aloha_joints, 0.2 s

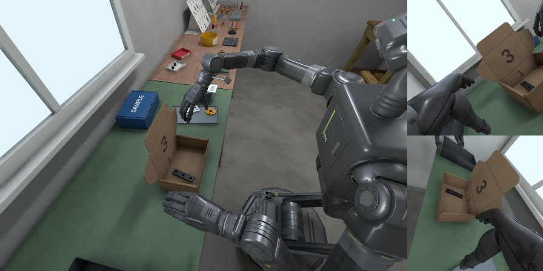R joints 94 39 -80 83 98 -63 -18, 580 -126 939, 0 0 -100, 51 86 0, 96, tips 15 -12 123, 21 106 124, 4 106 125, -13 107 122, -28 104 102. L joints 14 35 11 134 37 -65 11, 492 288 949, 57 -11 -81, -80 14 -58, 96, tips 15 12 123, 21 -106 124, 4 -106 125, -13 -107 122, -28 -103 103. Torso joints 222. Base. Camera 389 470 1489, 17 -64 -74, -97 -26 0
[0.237, 0.614, 0.190, 2.331, 0.642, -1.140, 0.195, 1.00, 0.015, 0.012, 0.123, 0.021, -0.106, 0.124, 0.004, -0.106, 0.125, -0.013, -0.107, 0.122, -0.028, -0.103, 0.103, 1.640, 0.686, -1.389, 1.453, 1.707, -1.100, -0.310, 1.00, 0.015, -0.012, 0.123, 0.021, 0.106, 0.124, 0.004, 0.106, 0.125, -0.013, 0.107, 0.122, -0.028, 0.104, 0.102, 0.222, 0.000, 0.000, 0.000]

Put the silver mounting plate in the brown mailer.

[0.238, 0.614, 0.189, 2.331, 0.641, -1.141, 0.195, 1.00, 0.015, 0.013, 0.123, 0.021, -0.105, 0.125, 0.004, -0.106, 0.125, -0.013, -0.107, 0.122, -0.028, -0.104, 0.102, 1.650, 0.744, -1.401, 1.388, 1.713, -1.094, -0.320, 1.00, 0.015, -0.012, 0.123, 0.021, 0.106, 0.124, 0.004, 0.107, 0.125, -0.012, 0.107, 0.122, -0.028, 0.104, 0.102, 0.222, 0.000, 0.000, 0.000]
